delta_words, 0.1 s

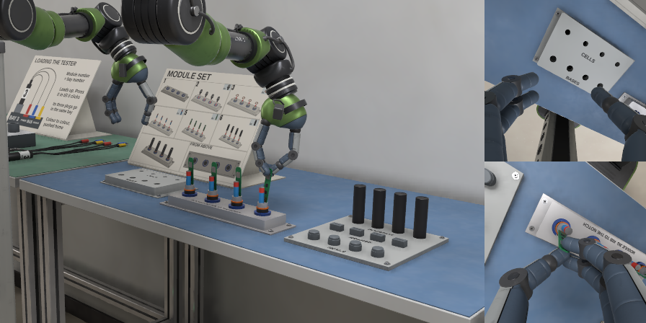R 61 276 1317, -22 97 -12, -97 -20 14, 0, tips 0 -4 145, 12 5 146, -12 3 146. L -267 221 1630, 0 100 1, 96 0 -29, 60, tips 0 39 146, 12 -38 147, -12 -38 147. Base. Camera 388, 0 20 98, 100 -2 0

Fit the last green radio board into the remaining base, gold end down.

R left 7 down 4 near 3 tipaway 3 ccw 1 tipright 5t500508496i500491496m500493497 L right 0 open 1t500500500i500500500m500501500 B500500500
